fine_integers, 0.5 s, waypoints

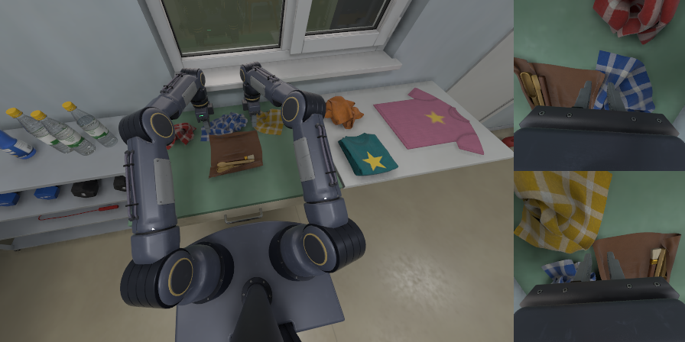R 643 -105 834, -11 0 -99, -99 0 11, 28. L 644 111 835, -11 0 -99, 99 -1 -11, 28. Base. Head -10 60. Camera 40 -12 1432, 49 -9 -87, -18 -98 0
64331,-10493,83425,21617,-21647,-1167,2775,64400,11090,83505,-21693,-21577,1171,2772,0,0,0,-1784,10511

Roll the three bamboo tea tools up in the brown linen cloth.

59231,-10880,84362,21478,-21516,-1442,3575,59234,11564,84430,-21548,-21422,1489,3572,2,-6,-5,-1784,10514
